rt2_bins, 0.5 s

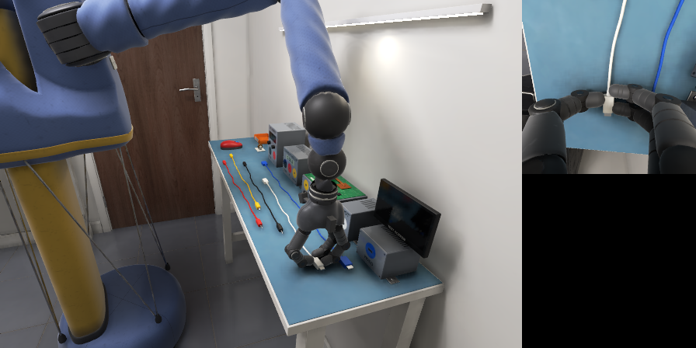R 476 -768 5, 0 1 -100, 99 -14 0, 7, tips 0 -17 158, 15 9 159, -15 16 159. Base. Camera 98 -1185 491, 44 80 -42, 88 -48 0

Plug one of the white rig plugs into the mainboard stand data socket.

0 142 157 161 129 125 209 255 128 128 128 128 128 128 128 128 128 128 128 128
